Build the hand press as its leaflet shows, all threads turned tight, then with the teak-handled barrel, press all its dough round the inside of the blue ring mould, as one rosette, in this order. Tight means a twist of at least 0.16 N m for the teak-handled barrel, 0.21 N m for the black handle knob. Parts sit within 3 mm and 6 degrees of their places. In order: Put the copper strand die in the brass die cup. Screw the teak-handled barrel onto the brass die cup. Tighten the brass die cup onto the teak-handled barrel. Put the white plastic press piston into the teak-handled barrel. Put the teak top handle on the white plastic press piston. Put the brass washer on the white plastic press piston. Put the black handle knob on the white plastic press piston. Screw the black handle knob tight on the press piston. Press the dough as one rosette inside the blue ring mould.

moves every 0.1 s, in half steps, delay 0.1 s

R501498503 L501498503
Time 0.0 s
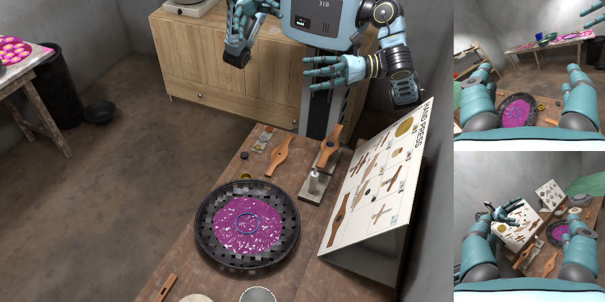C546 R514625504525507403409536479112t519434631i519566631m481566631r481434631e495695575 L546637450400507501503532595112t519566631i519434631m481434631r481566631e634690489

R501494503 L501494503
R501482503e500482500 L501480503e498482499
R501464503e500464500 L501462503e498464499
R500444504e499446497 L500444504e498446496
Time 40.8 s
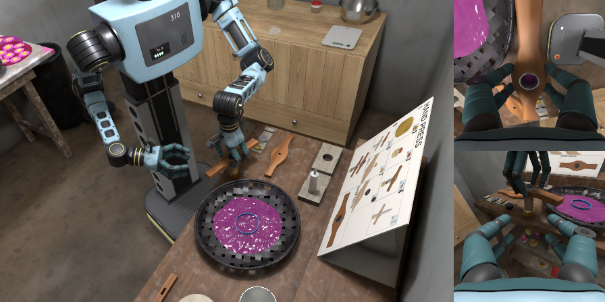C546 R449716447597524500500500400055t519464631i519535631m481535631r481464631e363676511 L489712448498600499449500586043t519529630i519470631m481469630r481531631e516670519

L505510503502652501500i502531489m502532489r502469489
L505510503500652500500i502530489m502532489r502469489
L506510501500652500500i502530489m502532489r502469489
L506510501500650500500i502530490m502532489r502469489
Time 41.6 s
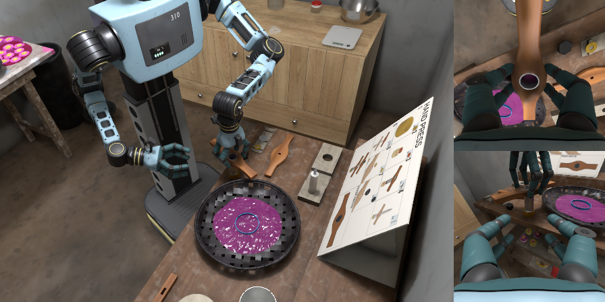C546 R449716448597524500500500400055t519464631i519535631m481535631r481464631e363676511 L489713448499600502589500545043t519529630i519470631m481469630r481531631e523660516

L503510499500652500500i502530490m502532489r502469489
L503510499500650500500i502530490m502532489r502469489
L503510499502650501500i502530490m502532489r502469489
L503510499502650501500i502530490m502532489r502469489e512470491
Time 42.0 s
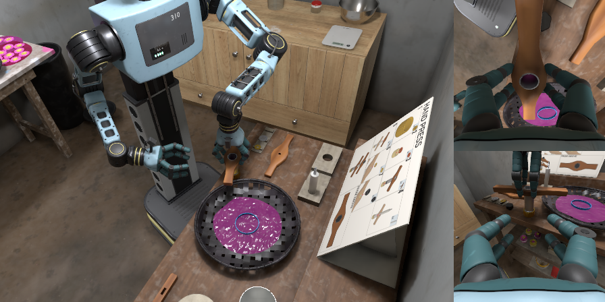C546 R449716448597524500500500400055t519464631i519535631m481535631r481464631e363676511 L489713448501600501594500466043t519529630i519470631m481469630r481531631e525656514

L501510498500652500500i502530489m502532488r502469489e511470493
L500510500500652500500i502530489m502532488r502469489e510472495
L500510500500648500500i502531490m502532489r502469489e509476496
L500510500500632500500i502530490m502532489r502469489e508480498
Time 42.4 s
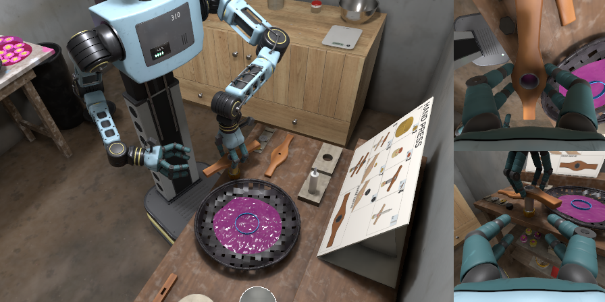C546 R450716448597524500500500400055t519464631i519535631m481535631r481464631e363676511 L489713448502600501539500408043t519529630i519470631m481469630r481531631e527651513

L499510502500610500500i502530490m502532489r502469489
L499508502500574500500i502531489m502532489r502469489
L499508502500542500500i502531489m502532489r502469489
Li502530490m502532489r502469489
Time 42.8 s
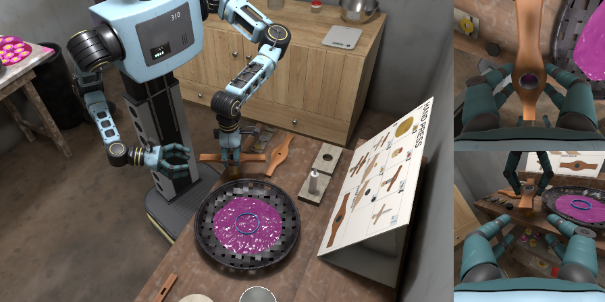C546 R450716447597524500500500400055t519464631i519535631m481535631r481464631e363676511 L489713448502600500485500401043t519529630i519470631m481469630r481531631e527648513

Li502530490m502532489r502469489
Li502531489m502532489r502469489
Li502531489m502532489r502469489
Li502530489m502532489r502469489
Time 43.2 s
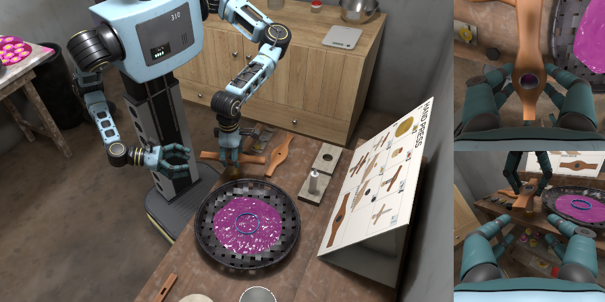C546 R450716447597524500500500400055t519464631i519535631m481535631r481464631e363676511 L489713448502600499480500402043t519529630i519470631m481469630r481531631e528648513

L499498502i502530490m502532489r502469489
L499490502500496500500i502530490m502532489r502469489
L499486502500474500500i502530490m502532489r502469489
L501486503500442500500i502530490m502532489r502469489
L501488503500406500500i502530490m502532489r502469489
L501494503500376500500i502530490m502532489r502469489
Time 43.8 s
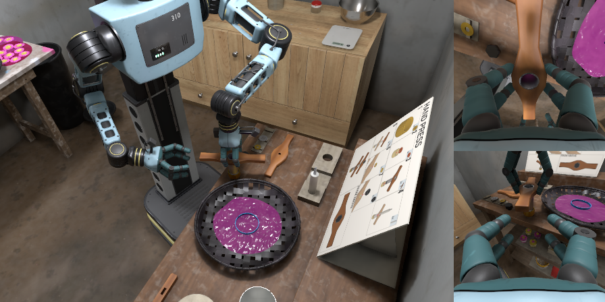C546 R450716447597524500500500400055t519464631i519535631m481535631r481464631e363675511 L489711448502600500505500400043t519529630i519470631m481469630r481531631e528649513

L501496503500358500500i502530490m502532489r502469489
L499498502500350500500i502530490m502532489r502469489
L499498502500348500500i502530490m502532489r502469489
L498498503502346501500i502530490m502532489r502469489e491522504
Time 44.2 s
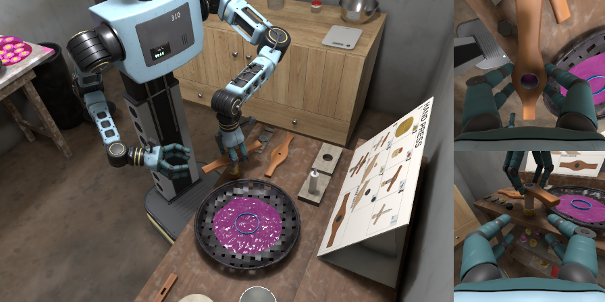C546 R450716447597524500500500400055t519464631i519535631m481535631r481464631e363675511 L489711448501600501567500426043t519529630i519470631m481469630r481531631e526653514

L500498504502346501500i502530490m502532489r502469489
L501496503500346500500i502530490m502532489r502469489
L501498503501346498500i502530490m502532489r502469489
L499498502501346498500i502530490m502532489r502469489
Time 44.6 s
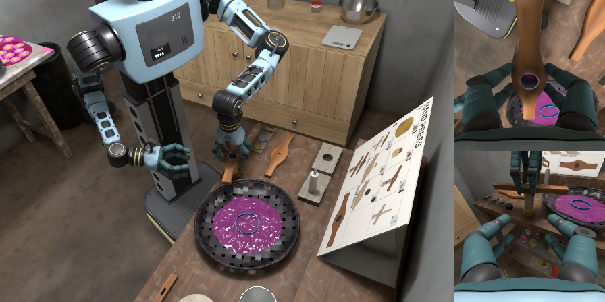C546 R450716447597524500500500400055t519464631i519535631m481535631r481464631e363676511 L490711448500600502600500502043t519529630i519470631m481469630r481531631e524657515

L498498503500346500500i502530490m502532489r502469489
L498498503500346500500i502530490m502532489r502469489
L498496503500346500500i502530490m502532489r502469489
L499498502500344500500i502530490m502532489r502469489
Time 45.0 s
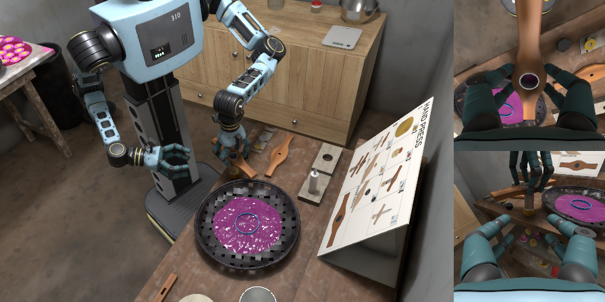C546 R450716447597524500500500400055t519464631i519535631m481535631r481464631e363676511 L489711448498600501565500576043t519529630i519470631m481469630r481531631e522662517

L499498502500344500500i502530490m502532489r502469489
L499498502500346500500i502530490m502532489r502469489e478532510
L500498504501346498500i502530490m502532489r502469489
L498498503501346498500i502530490m502532489r502469489
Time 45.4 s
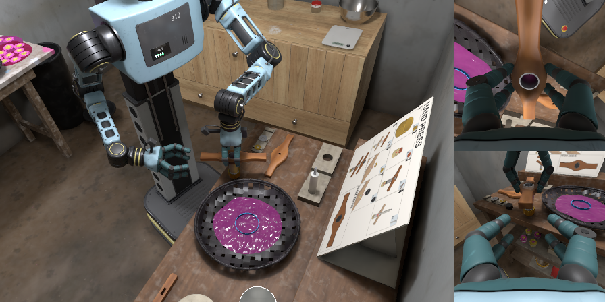C546 R450716447597524500500500400055t519464631i519535631m481535631r481464631e363676511 L489711448498600500486500599043t519529630i519470631m481469630r481531631e518668518

L498498503500346500500i502530490m502532489r502469489
L499496502500346500500i503530490m502532489r502469489
L499498502500346500500i503530490m502532489r502469489
L499498502501346498500i503530490m502532489r503469489e457530504
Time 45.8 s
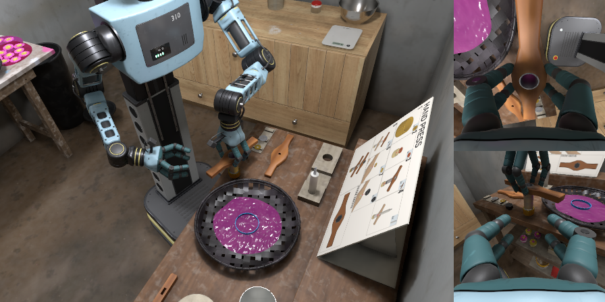C546 R450716447597524500500500400055t519464631i519535631m481535631r481464631e363676511 L489711448498600499416499555043t519529630i519470631m481469630r481531631e512674520

L499500502501346498500i503530490m502532489r503469489
L499502502501348498500i503530490m503532489r503469489
L499504502501364498500i503530490m503532489r503469489
L499504502500386500500i503530489m503532489r503469489
